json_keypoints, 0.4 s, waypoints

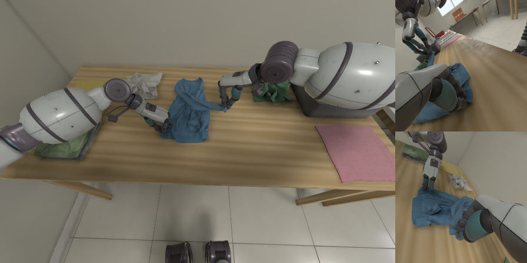R 635 -164 921, 1 0 -100, 71 71 1, 0, tips 21 48 154, 31 63 155, 6 60 155. L 596 124 805, -1 -7 -100, 12 99 -7, 0, tips 21 -45 154, 30 -62 155, 6 -58 154. Base. Head -5 57. Camera 203 -5 1386, 54 -4 -84, -8 -100 0
{"right": {"points": [634.3, -164.3, 1041.1, 628.3, -171.0, 921.0, 642.5, -156.9, 921.2], "thumb": [20.7, 48.3, 154.0], "index": [30.8, 63.1, 155.1], "middle": [6.0, 60.1, 154.7]}, "left": {"points": [597.2, 131.9, 925.1, 597.5, 133.5, 804.7, 595.0, 113.7, 806.1], "thumb": [21.1, -44.8, 154.1], "index": [30.4, -61.7, 154.6], "middle": [5.6, -58.4, 153.6]}, "base": [0.0, 0.0, 0.000], "head": [-0.080, 1.000]}

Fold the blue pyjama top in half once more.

{"right": {"points": [633.9, -164.5, 1041.4, 627.8, -171.3, 921.3, 642.3, -156.8, 921.5], "thumb": [24.7, 79.8, 141.3], "index": [28.0, 42.2, 145.6], "middle": [6.7, 51.5, 149.9]}, "left": {"points": [593.4, 108.3, 943.7, 595.2, 126.0, 824.6, 592.7, 106.2, 823.3], "thumb": [24.6, -76.6, 141.5], "index": [28.3, -41.5, 145.9], "middle": [6.6, -51.2, 149.7]}, "base": [0.1, 0.0, 0.000], "head": [-0.077, 1.000]}
